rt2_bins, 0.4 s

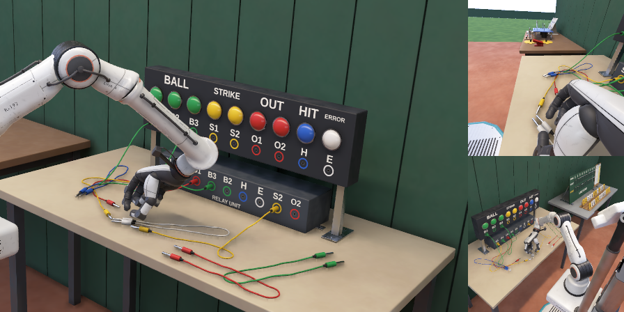R 538 -111 31, -48 21 -85, 41 91 -1, 16, tips 25 41 155, 24 93 156, 9 62 105, -14 57 94, -30 55 85. Base. Camera -639 -1308 755, 77 56 -30, 60 -80 7

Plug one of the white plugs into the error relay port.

0 133 134 124 128 128 127 225 128 128 128 128 128 128 128 128 128 128 128 128 128 128 128 128 128 128
